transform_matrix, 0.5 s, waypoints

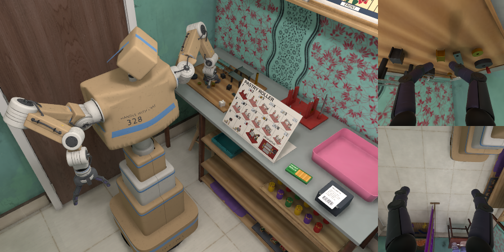R 273 -383 229, 0 0 -100, 0 100 0, 126, tips 0 -74 146, 0 74 147. L -188 670 65, -38 46 -80, -77 -64 0, 31, tips 0 24 146, 0 -24 146. Base. Camera 1136 -502 1345, -58 42 -69, 60 80 -2
right matrix: -1.000 0.000 -0.002 0.273 0.000 1.000 0.000 -0.383 0.002 0.000 -1.000 0.229; gripper: 0.126; thumb: 0.000 -0.074 0.146; index: 0.000 0.074 0.147
left matrix: 0.512 -0.772 -0.377 -0.188 -0.619 -0.636 0.461 0.670 -0.596 -0.003 -0.803 0.065; gripper: 0.031; thumb: 0.000 0.024 0.146; index: 0.000 -0.024 0.146
base: 0.000 0.000 0.000

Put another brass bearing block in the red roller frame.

left matrix: 0.502 -0.780 -0.374 -0.206 -0.630 -0.625 0.461 0.692 -0.593 0.004 -0.805 0.025; gripper: 0.032; thumb: 0.000 0.025 0.146
